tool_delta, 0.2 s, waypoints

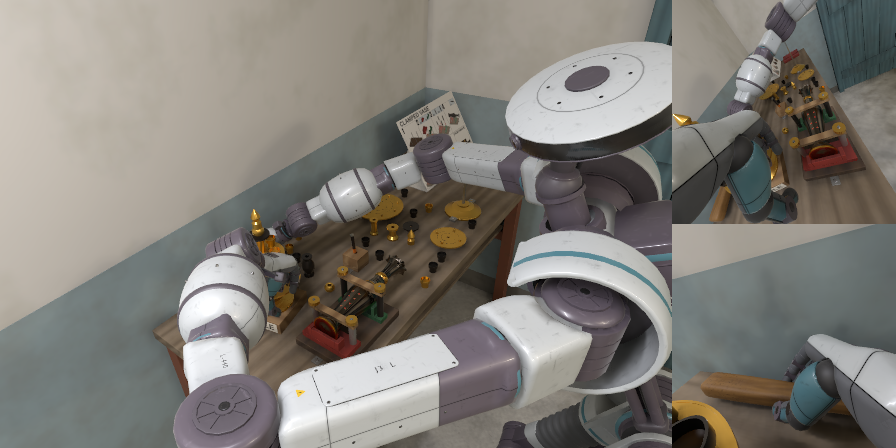R -360 941 1176, -45 75 -48, -77 -6 63, 15, tips 22 35 153, 23 85 155, 9 56 79. L -176 778 846, 0 100 0, -38 0 -93, 39, tips 22 -17 145, 22 -99 146, 9 -54 92. Base. Camera 983, -4 56 83, 100 7 0

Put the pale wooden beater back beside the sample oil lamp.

R493500507500500500485t504525492i504474493m500500500 L500500500500500500499t500500500i500500500m500500500 B500500500
